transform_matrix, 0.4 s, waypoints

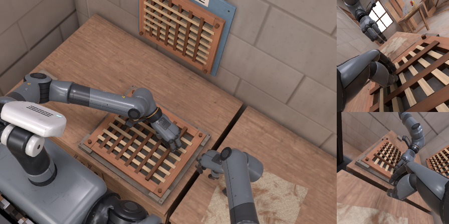R 439 -282 989, 0 0 -100, 7 100 0, 19, tips 17 29 124, 25 64 125, 6 64 125, -13 40 67. L 470 -110 914, 1 -28 -96, 3 96 -28, 7, tips 16 -35 123, 25 -60 124, 6 -59 124, -14 -43 56. Base. Camera -75 -387 2264, 43 24 -87, 59 -80 7
right matrix: -0.998 0.066 -0.003 0.439 0.066 0.998 0.003 -0.282 0.003 0.002 -1.000 0.989; gripper: 0.019; thumb: 0.017 0.029 0.124; index: 0.025 0.064 0.125; middle: 0.006 0.064 0.125; ring: -0.013 0.040 0.067
left matrix: -0.999 0.035 0.006 0.470 0.032 0.959 -0.281 -0.110 -0.015 -0.281 -0.960 0.914; gripper: 0.007; thumb: 0.016 -0.035 0.123; index: 0.025 -0.060 0.124; middle: 0.006 -0.059 0.124; ring: -0.014 -0.043 0.056
base: 0.000 0.000 0.000

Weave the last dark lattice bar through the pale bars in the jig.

right matrix: -0.998 0.066 -0.003 0.439 0.066 0.998 0.002 -0.282 0.004 0.002 -1.000 0.989; middle: 0.006 0.065 0.125
left matrix: -1.000 0.030 -0.008 0.470 0.031 0.967 -0.252 -0.109 0.001 -0.252 -0.968 0.911; gripper: 0.000; thumb: 0.021 -0.070 0.105; index: 0.023 -0.039 0.115; middle: 0.006 -0.040 0.115; ring: -0.013 -0.043 0.056
